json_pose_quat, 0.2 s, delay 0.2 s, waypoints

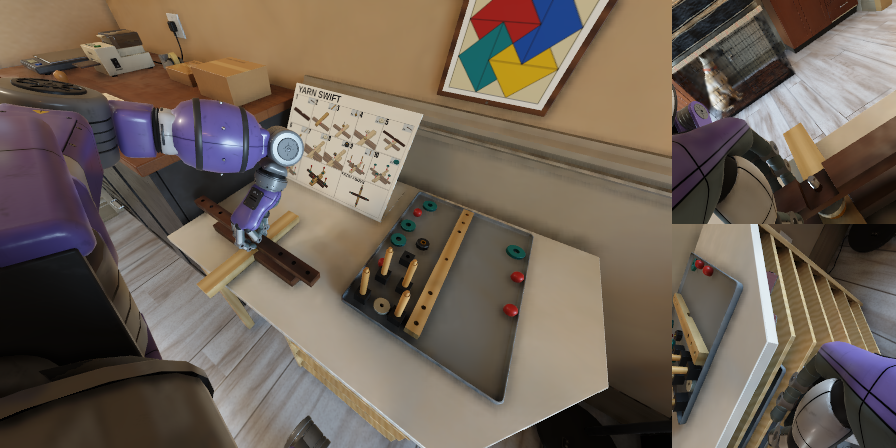R 172 -53 17, 23 96 -15, 70 -27 -66, 5, tips 15 37 124, 21 56 125, 4 56 125, -13 57 121. L 290 441 81, -1 4 -100, 99 15 0, 24, tips 15 -28 124, 24 -66 125, 6 -67 125, -10 -43 55. Base. Head 45 47. Camera 169 57 508, 48 48 -73, 71 -71 0
{"right": {"position": [0.172, -0.053, 0.017], "rotation": [0.561, -0.723, -0.227, -0.333], "gripper": 0.005, "thumb": [0.015, 0.037, 0.124], "index": [0.021, 0.056, 0.125], "middle": [0.004, 0.056, 0.125], "ring": [-0.013, 0.057, 0.121]}, "left": {"position": [0.290, 0.441, 0.081], "rotation": [0.017, -0.652, -0.758, -0.014], "gripper": 0.024, "thumb": [0.015, -0.028, 0.124], "index": [0.024, -0.066, 0.125], "middle": [0.006, -0.067, 0.125], "ring": [-0.010, -0.043, 0.055]}, "base": [0.000, 0.000, 0.000], "head": [0.787, 0.819]}

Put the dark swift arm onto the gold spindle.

{"right": {"index": [0.021, 0.057, 0.125], "middle": [0.003, 0.056, 0.125]}, "left": {"position": [0.289, 0.441, 0.069], "rotation": [0.017, -0.652, -0.758, -0.015], "gripper": 0.009, "thumb": [0.019, -0.061, 0.110], "index": [0.021, -0.048, 0.119], "middle": [0.005, -0.049, 0.118], "ring": [-0.010, -0.042, 0.056]}}
